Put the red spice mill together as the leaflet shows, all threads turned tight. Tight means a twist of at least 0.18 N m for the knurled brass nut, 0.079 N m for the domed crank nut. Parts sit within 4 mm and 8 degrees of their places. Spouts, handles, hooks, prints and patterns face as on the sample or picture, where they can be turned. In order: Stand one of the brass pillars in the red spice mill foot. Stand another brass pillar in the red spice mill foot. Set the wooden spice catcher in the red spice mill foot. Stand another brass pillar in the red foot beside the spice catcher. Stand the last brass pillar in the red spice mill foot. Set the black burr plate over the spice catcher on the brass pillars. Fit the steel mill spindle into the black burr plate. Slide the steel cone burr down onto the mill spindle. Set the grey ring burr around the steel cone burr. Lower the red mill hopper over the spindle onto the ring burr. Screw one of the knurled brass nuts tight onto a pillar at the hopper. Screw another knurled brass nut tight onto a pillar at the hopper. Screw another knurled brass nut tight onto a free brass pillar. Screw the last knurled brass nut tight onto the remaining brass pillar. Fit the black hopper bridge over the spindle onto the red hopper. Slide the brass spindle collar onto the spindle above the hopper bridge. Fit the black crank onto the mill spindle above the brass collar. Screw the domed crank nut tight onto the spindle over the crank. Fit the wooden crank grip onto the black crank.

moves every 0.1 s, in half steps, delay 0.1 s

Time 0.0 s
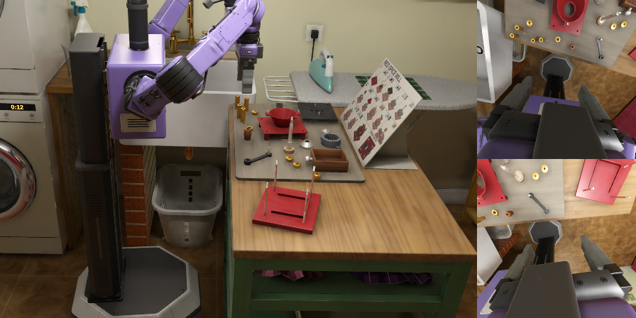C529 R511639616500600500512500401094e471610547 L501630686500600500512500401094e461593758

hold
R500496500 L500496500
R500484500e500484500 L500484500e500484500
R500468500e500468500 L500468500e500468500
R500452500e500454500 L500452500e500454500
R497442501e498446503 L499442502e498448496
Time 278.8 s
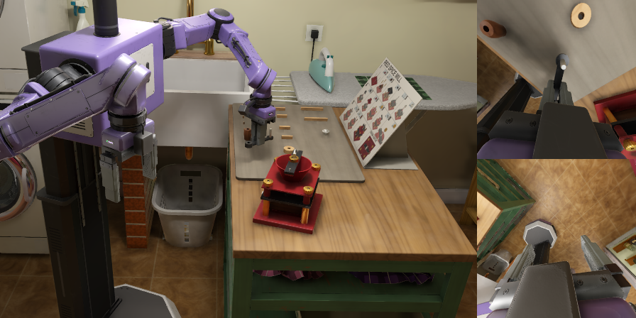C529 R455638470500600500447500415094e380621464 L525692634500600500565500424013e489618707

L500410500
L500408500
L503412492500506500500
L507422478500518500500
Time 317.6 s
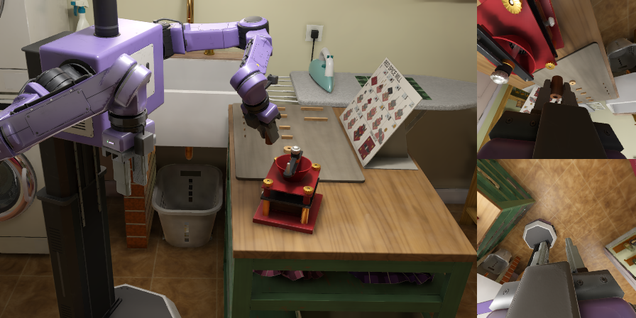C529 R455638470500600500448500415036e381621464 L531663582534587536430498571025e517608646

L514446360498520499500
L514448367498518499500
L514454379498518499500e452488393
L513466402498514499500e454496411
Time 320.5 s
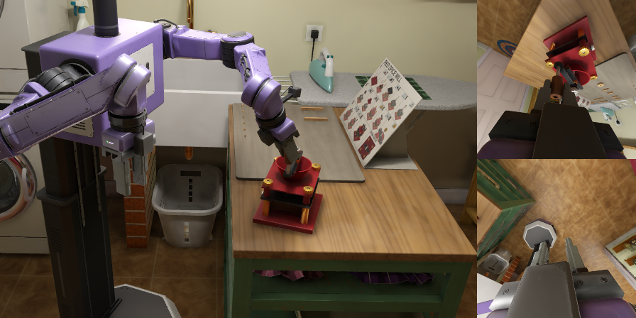C529 R455638470500600500448500415036e380621464 L541656543540586530444498583025e506610610

hold
L499504502
hold
hold
hold
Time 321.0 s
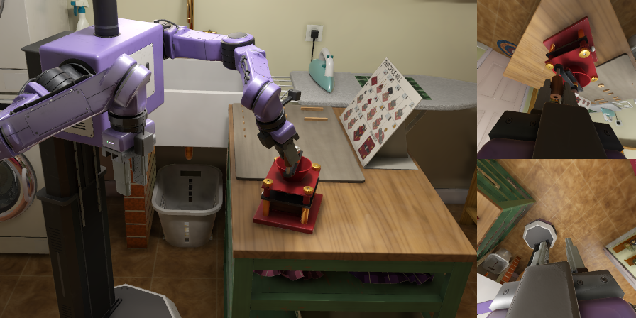C529 R455638470500600500448500415036e381621464 L541658543540587530444498583025e506611610

L500512500500500500508
L501524503
L501532503
L501530503
L500520500
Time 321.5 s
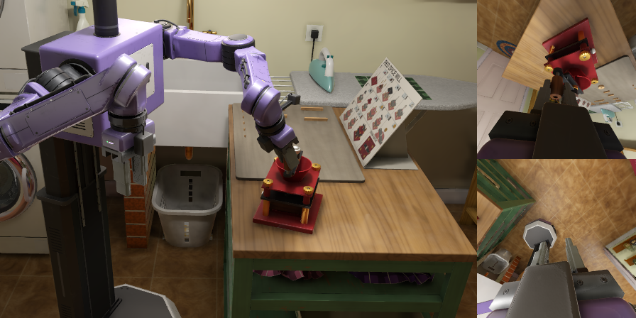C529 R455638470500600500448500415036e381621464 L541661543540587530444498583025e506612610

hold
hold
hold
L499500502500500500540
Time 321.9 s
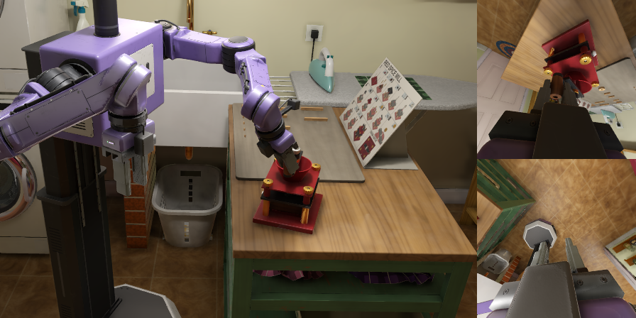C529 R455638470500600500448500415036e381621464 L541664543540586530444498583026e506614610

L499500502500500500540
L502500501500500500527
hold
L500490500
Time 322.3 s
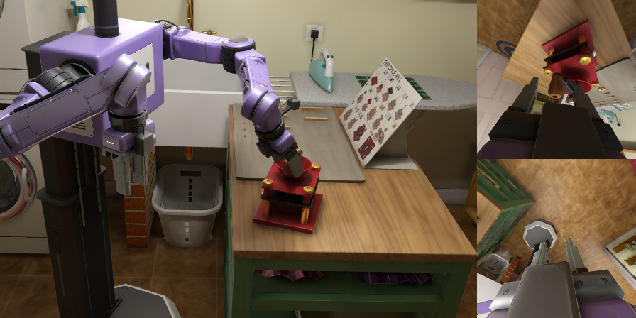C529 R455638470500600500448500415036e381621464 L541664543540586530444498583070e506614610

L497474501
L495450504e501476503
L493426510e502462508
L478420529e511450527
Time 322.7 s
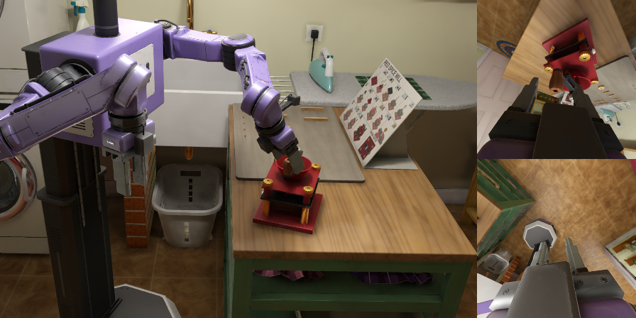C529 R455638470500600500448500415036e381621464 L540660543540586530444498583070e506611610

L456430555
L436446577
L425454590
L433464582e507436572
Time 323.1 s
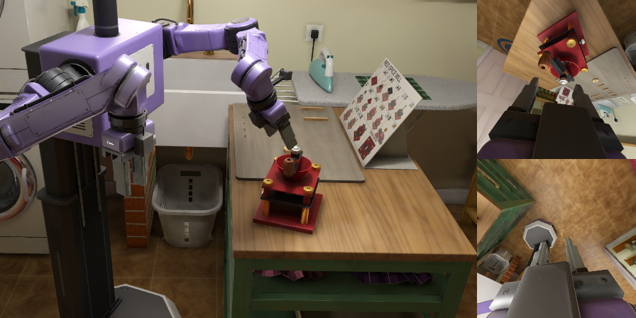C529 R455638470500600501448500415036e380621464 L534647551541586529445498583070e509600619

L448474564e501454552
L467484538e499474531
hold
hold
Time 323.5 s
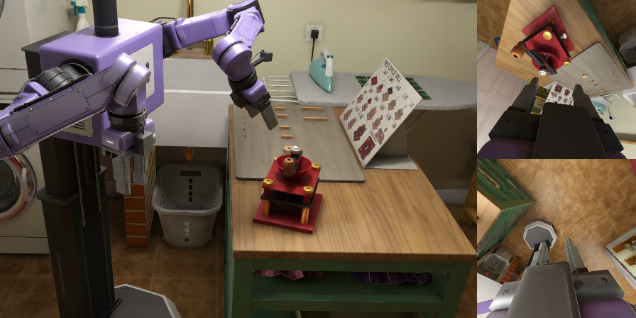C529 R455638470500600500448500415036e381621464 L523641564541586529444499583070e510591631

L501500503502500501500
L499500502
hold
hold
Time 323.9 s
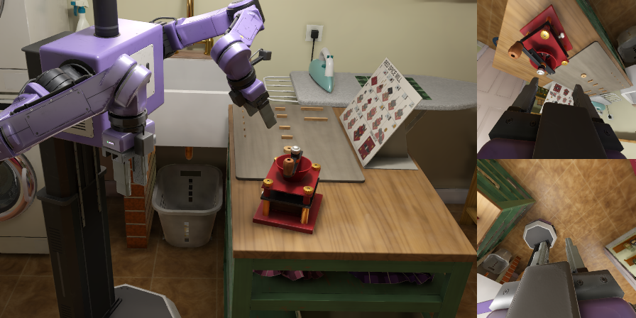C529 R455638470500600500448500415036e381621464 L523641564541586530445497583070e510590631

hold
hold
hold
hold
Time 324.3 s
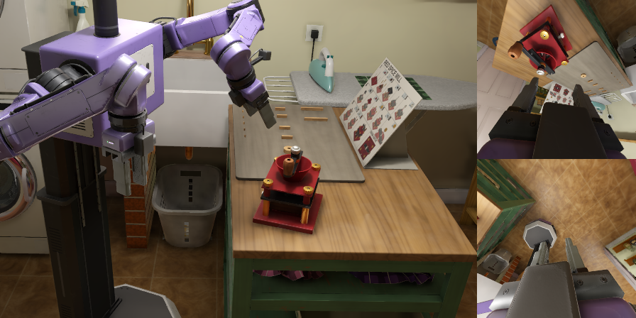C529 R455638470500600500448500415036e381621464 L523641564540586530444497583070e510590631

hold
hold
hold
hold
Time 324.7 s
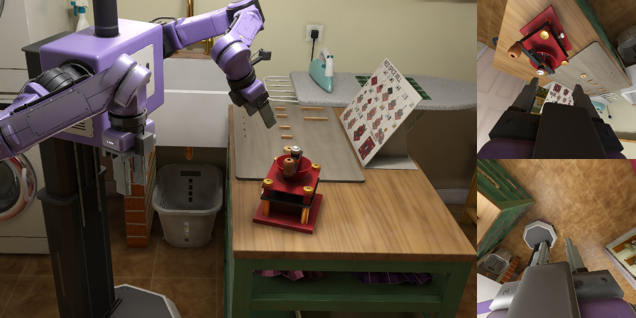C529 R455638470500600500448500415036e381621464 L523641564540586530444497583070e510590631

done
